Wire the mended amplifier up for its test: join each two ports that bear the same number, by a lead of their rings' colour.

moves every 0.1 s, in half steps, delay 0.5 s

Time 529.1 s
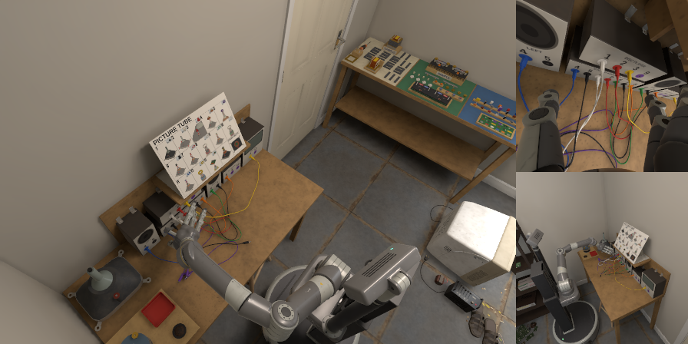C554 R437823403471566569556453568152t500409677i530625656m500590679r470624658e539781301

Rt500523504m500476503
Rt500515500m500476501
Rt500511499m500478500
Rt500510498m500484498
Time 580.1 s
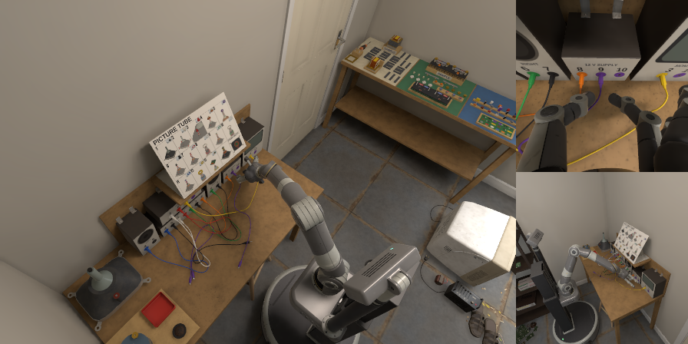C554 R504842496451575545567500574022t500476675i530625656m500522678r470625656e562741383

Rt500450495m500549494
hold
Rt500481494
Rt500491497
hold
Rt500504499m500497500
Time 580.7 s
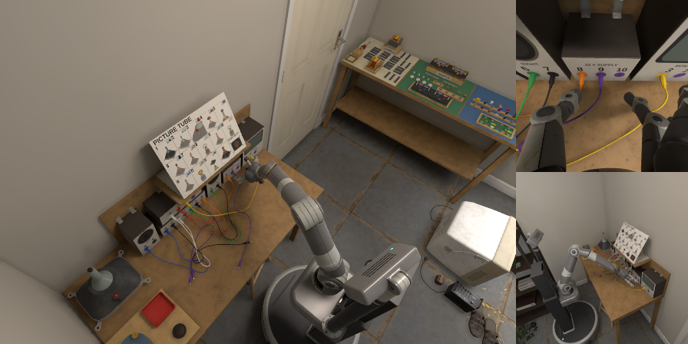C554 R504842496451575545567500574096t500443683i530625656m500562684r470625656e562741383

Rt500516505m500480506
Rt500533509m500477506
Rt500535508m500476505
Rm500476503
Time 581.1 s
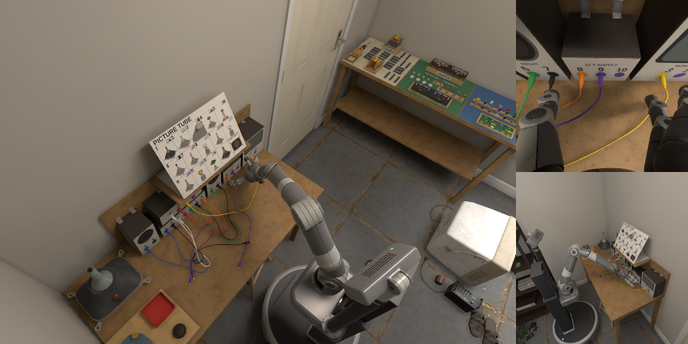C554 R504842496451575545567500574152t500411677i530625656m500590678r470625656e562741383

Rt500517501m500476502
Rt500512499m500476500
Rt500510499m500480499
Rt500512497m500486498
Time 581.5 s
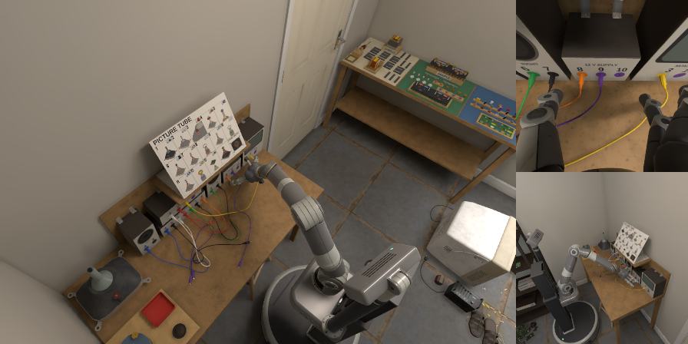C554 R504842496451575545567500574129t500422680i530625656m500575683r470625656e562741383

Rt500514496m500490497
Rt500514495m500492497
Rt500514494m500493497
Rt500511494m500493496
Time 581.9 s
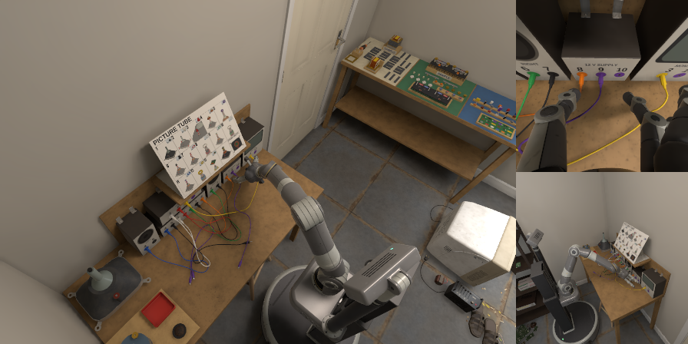C554 R504842496451575545567500574079t500448685i530625656m500550686r470625656e562741383

R503496494t500491489m500510484
R506488486500496500500t500491485m500509480
R507484466499486499500t500491483m500509484
R508486441499472496500t500500487m500498492
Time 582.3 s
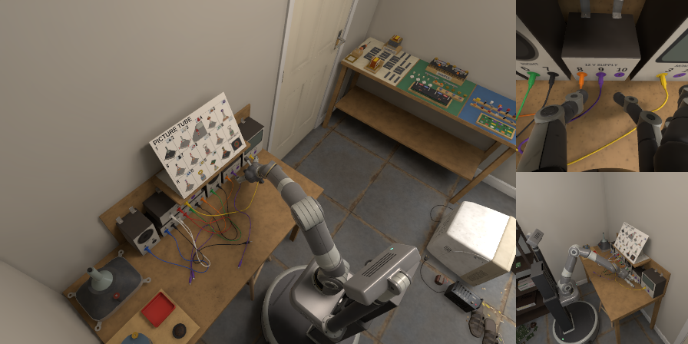C554 R504842496451575545567500574042t500464681i530625656m500530682r470625656e562741383

R503490421500458494500t500502493m500491498
R500496408500448494500t500503497m500488500
R494502402499444493500t500502500m500495500
R493504401499442493500t500505502m500495500
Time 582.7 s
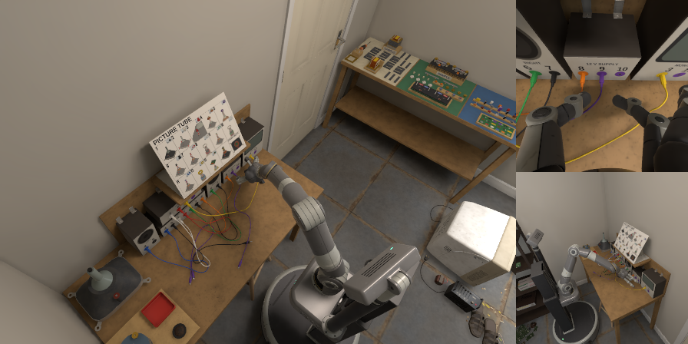C554 R504841495450575545567500574036t500469673i530625656m500528672r470625656e564740382

R493504401499440493500t500507501
R491504402500440494500t500505500m500498500
R491506402503442494500t500504500
R491506402503440494500t500499500m500499500
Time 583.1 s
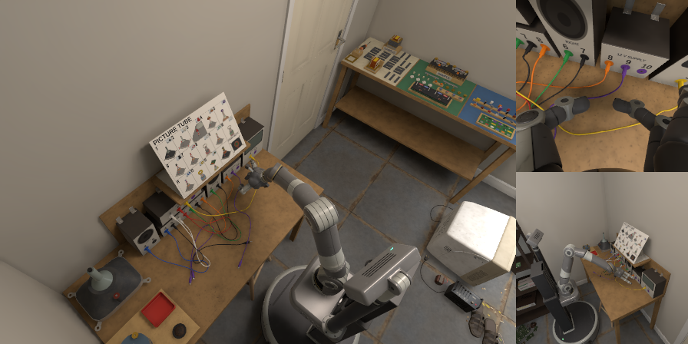C554 R505838478442576529542497591034t500468656i530625656m500525660r470625656e574734379

R491506402502440496500t500502498i500497503m500494497r500498502
R491508402502440496500t500503500i500500501m500500499r500499500
R492506399503440497500t500503499i500498502m500496498r500499501
R492506399503440497500t500502501i500501499m500503502r500502498
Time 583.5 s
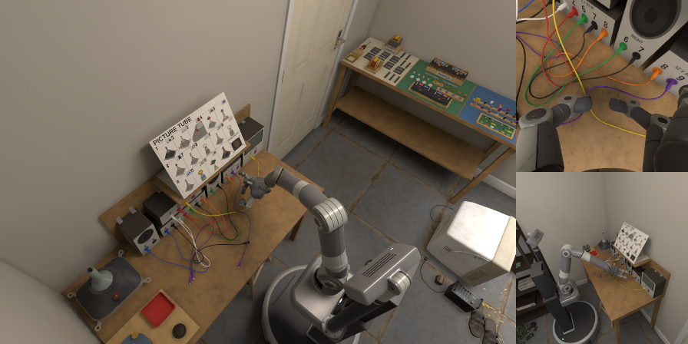C554 R504839456439579503499495600024t500473658i530625656m500521660r470625656e580732377

R492506399503440497500e486500488
R492508399504440499500i500504496r500502498
R492510399504440499500r500502498
R493510401503442500500i500504496
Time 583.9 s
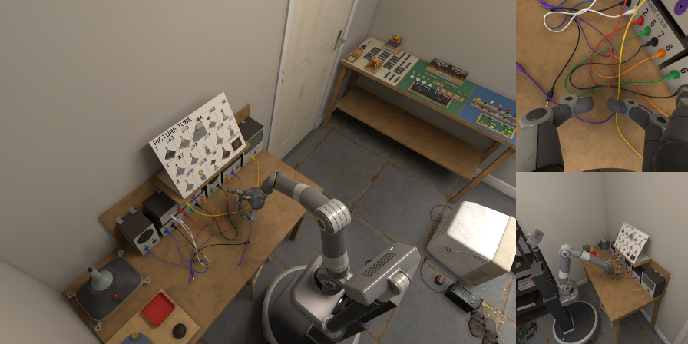C554 R502840433445581480456492589019t500475657i530624657m500518659r470624658e582731375

R491512405503446500500r500503497
R491518413503450500500
R493520433501464501500
R495520459500480500500
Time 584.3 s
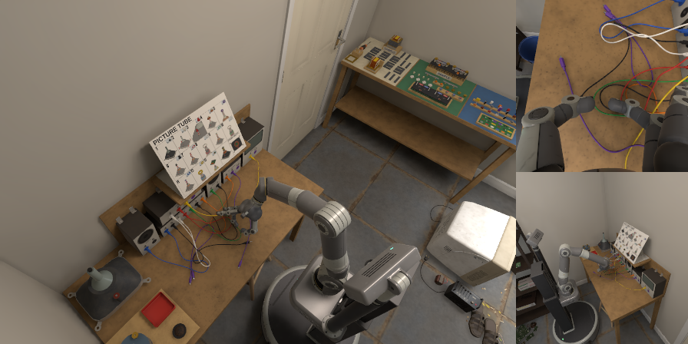C554 R501842411460583462421490561020t500477658i530622660m500520660r470623659e581731372

R498514480500492500500
R499508493
hold
hold
